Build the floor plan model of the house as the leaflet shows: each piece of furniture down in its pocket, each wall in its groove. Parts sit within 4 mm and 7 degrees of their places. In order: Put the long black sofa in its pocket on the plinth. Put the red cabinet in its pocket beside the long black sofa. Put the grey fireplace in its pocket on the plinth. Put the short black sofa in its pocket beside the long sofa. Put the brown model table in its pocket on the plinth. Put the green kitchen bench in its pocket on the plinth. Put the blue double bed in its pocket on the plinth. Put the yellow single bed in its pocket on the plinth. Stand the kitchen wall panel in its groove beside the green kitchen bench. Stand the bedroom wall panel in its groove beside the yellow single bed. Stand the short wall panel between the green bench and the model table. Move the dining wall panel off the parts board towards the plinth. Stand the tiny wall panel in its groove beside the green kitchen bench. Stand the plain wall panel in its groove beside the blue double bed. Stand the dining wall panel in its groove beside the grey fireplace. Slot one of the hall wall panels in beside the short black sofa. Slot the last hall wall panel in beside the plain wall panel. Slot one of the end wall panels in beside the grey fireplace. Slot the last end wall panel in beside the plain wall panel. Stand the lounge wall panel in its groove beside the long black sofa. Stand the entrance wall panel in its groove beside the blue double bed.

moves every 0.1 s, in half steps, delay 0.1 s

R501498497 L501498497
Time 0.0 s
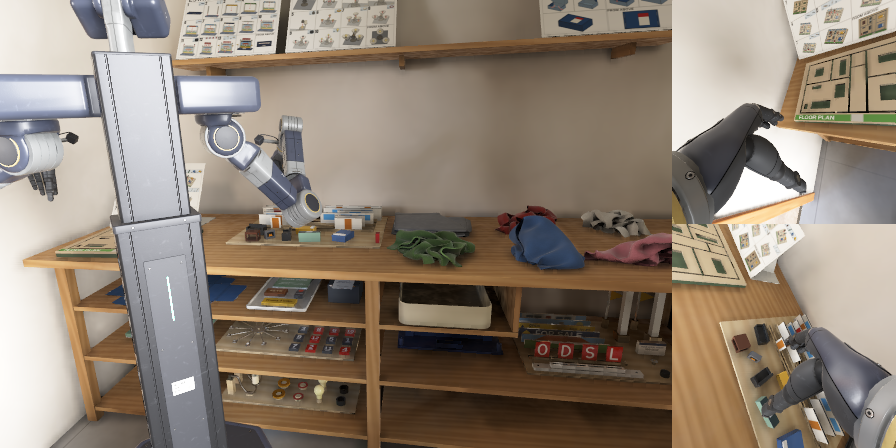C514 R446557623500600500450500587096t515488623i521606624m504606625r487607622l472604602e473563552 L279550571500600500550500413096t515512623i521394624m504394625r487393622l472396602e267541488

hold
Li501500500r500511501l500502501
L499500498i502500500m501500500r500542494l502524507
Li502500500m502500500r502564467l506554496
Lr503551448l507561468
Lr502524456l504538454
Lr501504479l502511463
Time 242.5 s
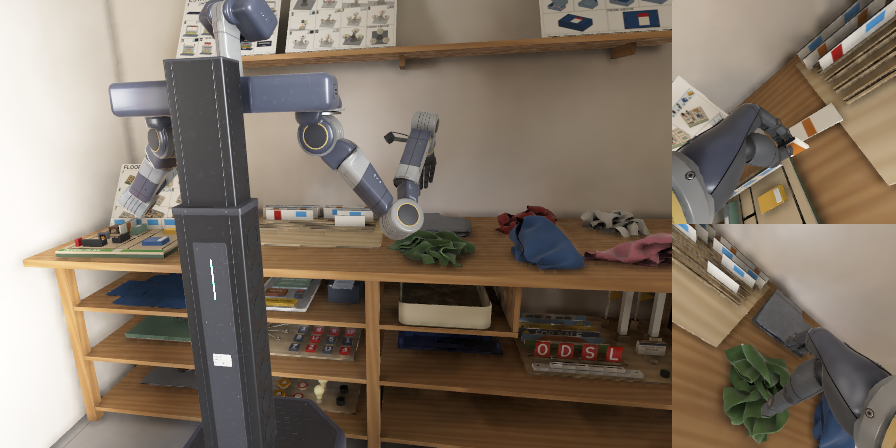C514 R564557585500600500517500598096t515488623i521606624m504606625r487607622l472604602e540563513 L371576663498599488482488402001t514461625i523445626m506445625r490457556l478459551e340558580

L395500490495498503500
L397500489494498501500e472480481
L396498492e470474486
L396500492496500500500
L396500492494498501500
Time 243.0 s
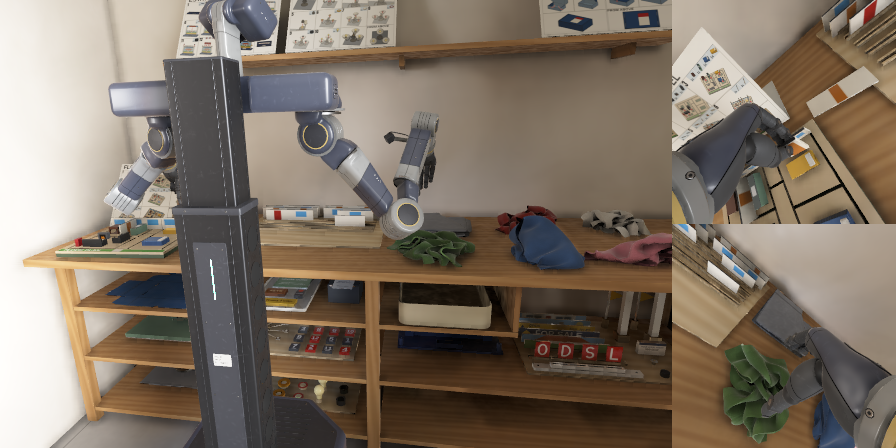C514 R564557585500600500517500598096t515488623i521606624m504606625r487607622l472604602e540563513 L342576661498599483484483403001t514461625i523445626m506445625r490457556l478459551e332553574

L398500491
L404508490496500502500
L414516491496500502500
L443520494496498502500
L473522496
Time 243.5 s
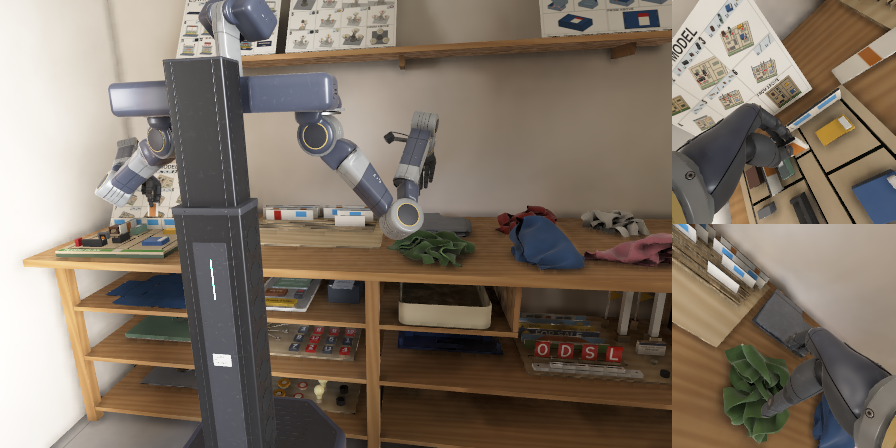C514 R564557585500600500517500598096t515488623i521606624m504606625r487607622l472604602e540563513 L315578658497598479485478404001t514461625i523445626m506445625r490457556l478459551e328547574

L490512498
hold
L501498497
hold
hold
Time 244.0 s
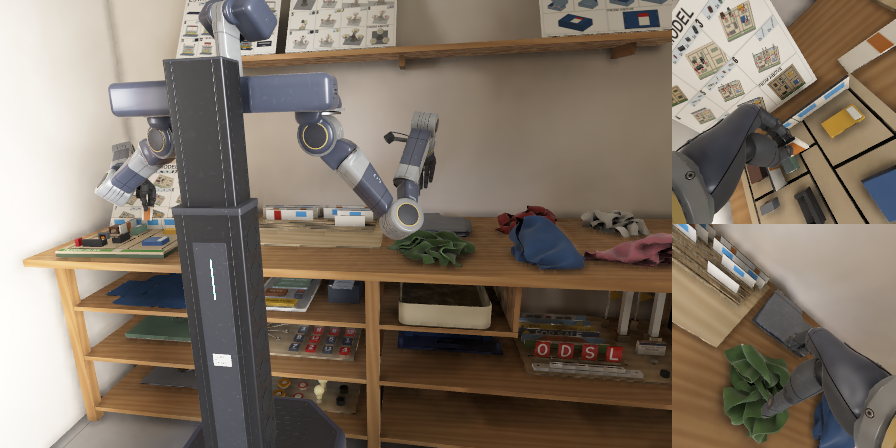C514 R564557585500600500517500598096t515488623i521606624m504606625r487607622l472604602e540563513 L311581658497597478486477404001t514461625i523445626m506445625r490457556l478459551e328547574

hold
L502498499
L504498498
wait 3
L499510498504496498500e499504494
L497524499505490497500e502512487
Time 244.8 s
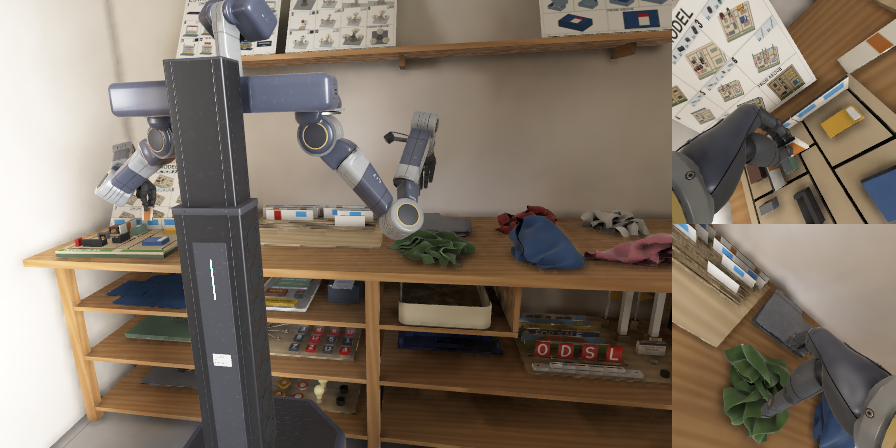C514 R564557585500600500517500598096t515488623i521606624m504606625r487607622l472604602e540563513 L311581658497597478486477404001t514461625i523445626m506445625r490457556l478459551e328547574

L499538498
L501544497502498499500
L502542499
L502534499
L501524497
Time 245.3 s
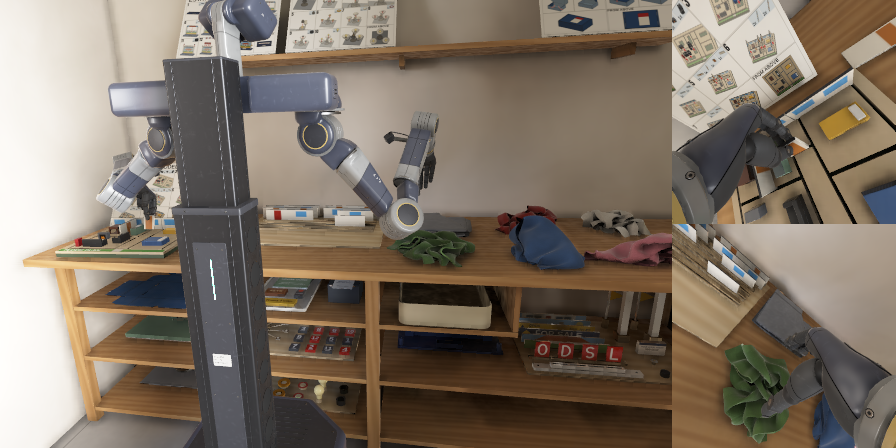C514 R564557585500600500517500598096t515488623i521606624m504606625r487607622l472604602e540563513 L311593658500598480490480403001t514461625i523445626m506445625r490457556l478459551e330552572

L501514497
L500506500
L501504502
L499504503
L500502504
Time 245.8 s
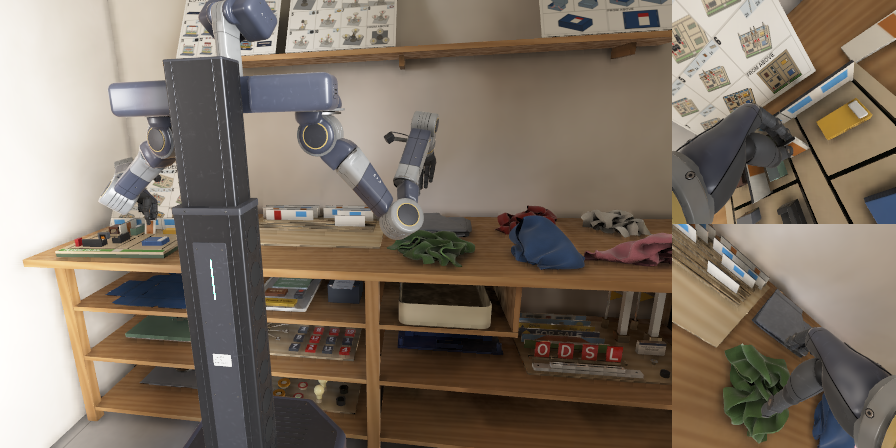C514 R564557585500600500517500598096t515488623i521606624m504606625r487607622l472604602e540563513 L312596659499598480490480403001t514461625i523445626m506445625r490457556l478459551e331553572

L500502504502500499500
L500502504504500498500
L500500496512500498500
L499500485523500497500
L497500477528500497500
